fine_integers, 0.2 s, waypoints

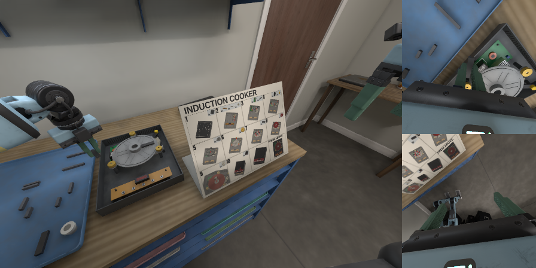R 402 -420 1155, 0 0 -100, 0 -100 0, 110. L 572 327 947, -1 0 -100, 74 -67 0, 13. Base. Camera 203 -11 1306, 75 -10 -65, -13 -99 0
40209,-41996,115483,31403,-11,6,11000,57150,32741,94749,-28701,-12768,183,1295,0,0,0

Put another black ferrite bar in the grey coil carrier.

40203,-42005,115476,31416,-11,9,11000,60068,28570,94750,-28669,-12942,42,0,1,-4,1
